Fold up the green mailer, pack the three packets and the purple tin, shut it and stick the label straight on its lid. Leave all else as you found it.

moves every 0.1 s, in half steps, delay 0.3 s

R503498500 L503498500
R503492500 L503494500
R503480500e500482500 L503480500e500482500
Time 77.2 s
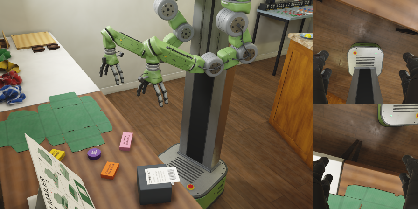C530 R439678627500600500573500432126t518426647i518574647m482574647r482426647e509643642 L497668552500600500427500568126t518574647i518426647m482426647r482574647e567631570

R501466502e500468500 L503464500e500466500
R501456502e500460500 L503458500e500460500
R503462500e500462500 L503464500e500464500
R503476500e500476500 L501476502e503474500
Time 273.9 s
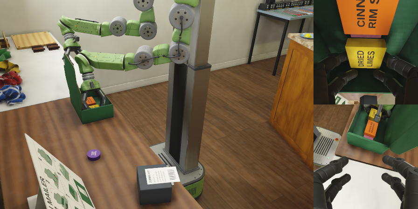C530 R389661633530577443429478433059t518462647i518538647m482538646r482463647e448614665 L425694563522588458589500546052t518534647i518465647m482480644r482520644e488629581

L502500499t500490498i500515497m500496501r500504501
Lt500491499i500513498m500494502r500506502
Lt500495499i500507499m500498500r500502500
Lt500499500i500501500m500503499r500497499
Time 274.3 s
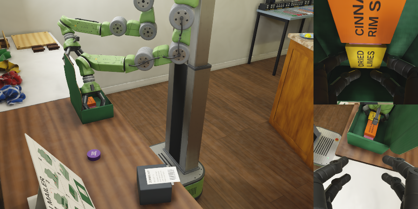C530 R389661633530577443429478433059t518462647i518538647m482538646r482463647e448614665 L425695563521588458589500546052t518533647i518465647m482482644r482518644e488630581

Lt500501500i500499500m500503499r500497499
Lt500501500i500499500m500501500r500499500
Lt500502500i500498500m500498500r500502500
Lt500502500i500498500m500497500r500503500
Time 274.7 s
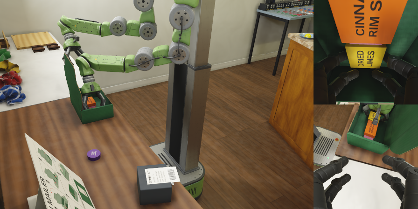C530 R389661633530577443429478433059t518462647i518538647m482538646r482463647e448614665 L425695563521588458589500546055t518535647i518463647m482482644r482518644e488630581

Lt500508500i500492500m500485502r500515502
Lt500510500i500490500m500479503r500522503
Lt500506500i500494500m500481502r500519502
Lt500501500i500499500m500488501r500512501
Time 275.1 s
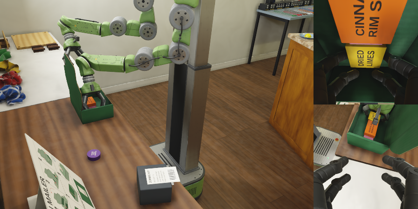C530 R389661633530577443429478433059t518462647i518538647m482538646r482463647e448614665 L425695563521588458589500546062t518539647i518460647m482477644r482523644e488630581

Li500502500
hold
L506476501t500496500i500505500m500502500r500497500
L510436503t500500499i500500499m500501500r500499500
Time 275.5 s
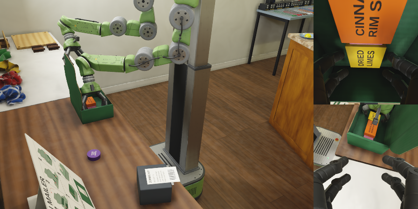C530 R389661633530577443429478433059t518462647i518538647m482538646r482463647e448614665 L425695563521588458589500546073t518544647i518455647m482458647r482542647e488630581

L515410494t500496499i500506499m500507499r500493499
L521408478503500500500t500498500i500502500m500502500r500499500
L527428451508500501500t500496500i500506500m500505500r500495500
L532460421514500505500t500499500i500500501m500499500r500501500
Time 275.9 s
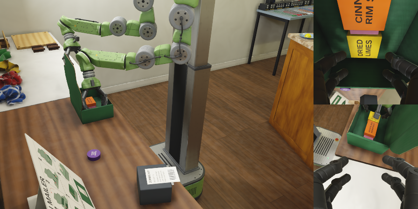C530 R389661633530577443429478433059t518462647i518538647m482538646r482463647e448614665 L427684563520589458589501545068t518542646i518458646m482460646r482540647e491626580

L536486403515500507500
L536496400515502507500t500501500m500498500r500502500
L536496400515502507500
L536496403514502505500
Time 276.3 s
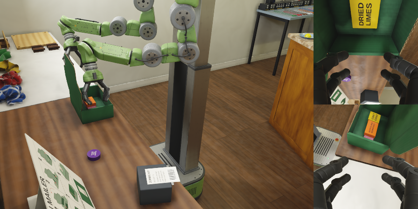C530 R389661633530577443429478433059t518462647i518538647m482538646r482463647e448614665 L432674551517592465589500545062t518539646i518461647m482462646r482538647e497623576

L536496403512502506500
L535498401513500508500
L529502400513500508500
L516508399513502508500
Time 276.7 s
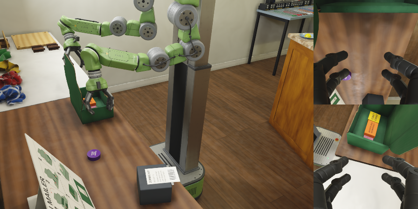C530 R389661633530577443429478433059t518462647i518538647m482538646r482463647e448614665 L440674527512597477590500543064t518540646i518460647m482461646r482539647e504626567

L502514400515502507500
L490518401515502507500
L484520406513502508500
L482516414510502507500
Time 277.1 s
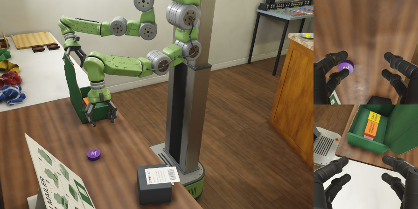C530 R389661633529577443429478433059t518462647i518538647m482538646r482463647e448614665 L443676505506599488590499543064t518540646i518460647m482461646r482539647e502626557

L486512429507500507500
L490508445506500505500
L493504466504500505500
L495500486
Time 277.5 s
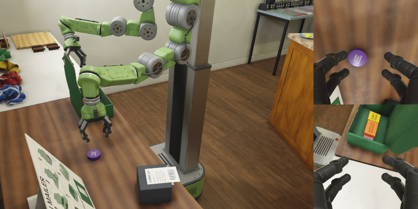C530 R389661633529577443429478433059t518462647i518538647m482538646r482463647e448614665 L440680488502600497591499542064t518540646i518460647m482461646r482539647e495623545

hold
hold
hold
hold
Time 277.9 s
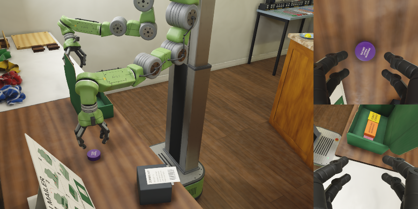C530 R389661633529577443429478433059t518462647i518538647m482538646r482463647e448614665 L438681482500600500591500542064t518540646i518460647m482461646r482539647e492621538

L501500502
hold
L501500502
hold
hold
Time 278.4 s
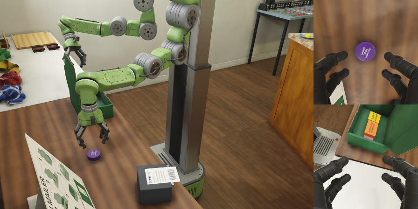C530 R389661633530577443429478433059t518462647i518538647m482538646r482463647e448614665 L438681482500600500591500542064t518540646i518460647m482461646r482539647e492621538

L502520503
L502544503
L502558503
L504560502
L504554502
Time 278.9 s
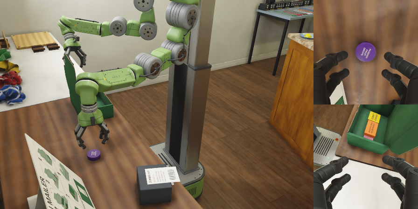C530 R389661633529577443429478433059t518462647i518538647m482538646r482463647e448614665 L438684482500600500591500542064t518540646i518460647m482461646r482539647e492623538

L501540502
L501520502
hold
hold
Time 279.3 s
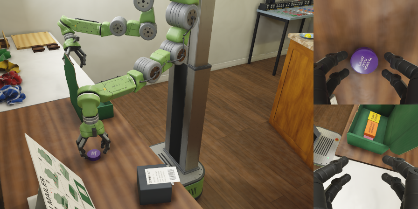C530 R389661633529577443429478433059t518462647i518538647m482538646r482463647e448614665 L438696483500600500591500542064t518540646i518460647m482461646r482539647e492627538

L503498500t500497500i500503499m500503500r500497500
Lt500495500i500505499m500505500r500495500
Lt500495500i500505500m500505500r500495500
Lt500495500i500505500m500505500r500495500
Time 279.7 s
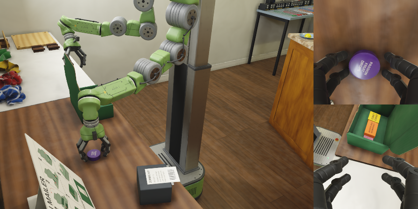C530 R389661633529577443429478433059t518462647i518538647m482538646r482463647e448614665 L438698483500600500591500542064t518540646i518460647m482461646r482539647e492627538

Lt500495500i500505500m500505500r500495500
Lt500495500i500505500m500505500r500495500
Lt500495500i500505500m500505500r500495500
Lt500495500i500505500m500505500r500495500
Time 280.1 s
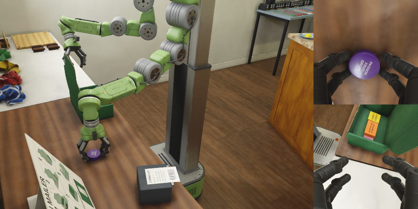C530 R389661633530577443429478433059t518462647i518538647m482538646r482463647e448614665 L438698483500600500591500542051t518533646i518466647m482466647r482534647e492627538

Lt500495500i500505500m500505500r500495500
Lt500499500i500501500m500501500r500499500
Lt500495498i500507498m500507498r500493498
Lt500491497i500514496m500514496r500487496
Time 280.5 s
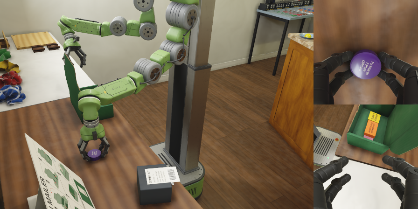C530 R389661633530577443429478433059t518462647i518538647m482538646r482463647e448614665 L438698483500600500591500542041t518528646i518471646m482472646r482527646e492627538

Lt500488497i500518495m500518495r500483495
hold
L501498502
Li500516496
Lm500516496
L501494502t500492498i500511498m500510498r500489498
L503472500
L502446503i500511497m500511497
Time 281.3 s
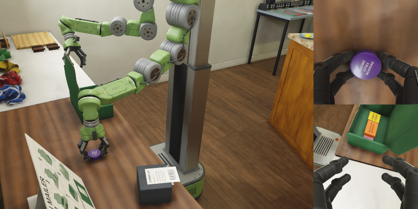C530 R389661633529577443429478433059t518462647i518538647m482538646r482463647e448614665 L438698483500600500591500542039t519527646i518472646m482473646r482527646e492627538

L504424516i500512497m500512497r500488497
L509416536t500490497i500514496m500514496r500487496
L514432564t500489497i500516496m500516496r500485496
L520456589i500517495m500516495r500484495
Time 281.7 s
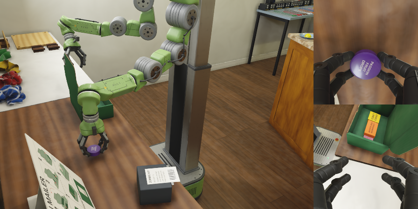C530 R389661633530577443429478433059t518462647i518538647m482538646r482463647e448614665 L439688484499600499591501542039t519527646i518472646m482472646r482527647e493625540

L522468600502498499500
L521472601
L509480602503498498500t499489497
L496488604
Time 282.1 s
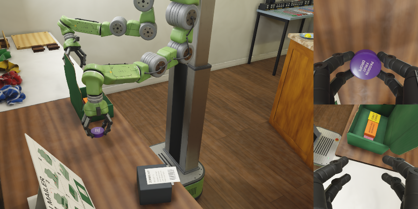C530 R389661633530577443429478433059t518462647i518538647m482538646r482463647e448614665 L442677501499600499591502542039t519527646i518472646m482473646r482527646e501624552

L483494603
L475498602502498499500
L470500603
L470500603503498500500
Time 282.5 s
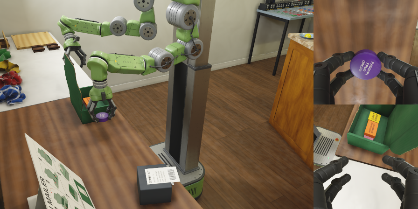C530 R389661633530577443429478433059t518462647i518538647m482538646r482463647e448614665 L441674523499600499590501543039t519527646i518472646m482473646r482526646e507623563

L470500603
L470500603503498500500
L469500601
L470504595
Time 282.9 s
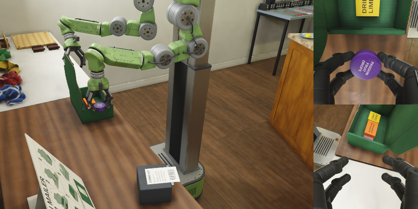C530 R389661633530577443429478433059t518462647i518538647m482538646r482463647e448614665 L435674545500600499590501544039t518527646i518472646m482473646r482526646e508621569

L467530571
L468560541
L476570515503498500500
L488566501
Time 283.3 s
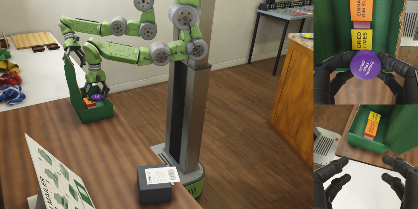C530 R389661633529577443429478433059t518462647i518538647m482538646r482463647e448614665 L427676564500600499589500545039t518527646i518472646m482473646r482526646e504621573

L496552495
L502536496500500503500
L504518499
Lt500490498i500513497m500513497r500487497
